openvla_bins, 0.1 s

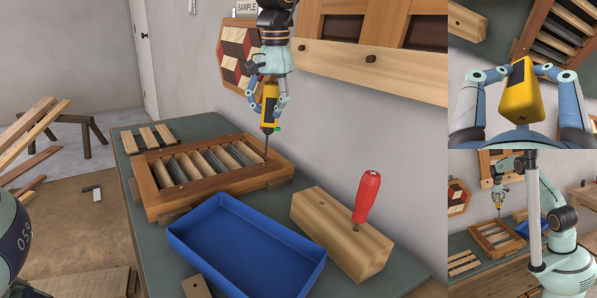R 116 -99 626, 3 88 48, -35 -44 83, 41, tips 0 -27 146, 23 14 144, -27 17 146. Base. Camera 1207, 0 -88 -47

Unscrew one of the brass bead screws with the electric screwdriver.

128 128 128 128 128 128 47 128 128 128 128 128 128 128 128 128 128 128 128
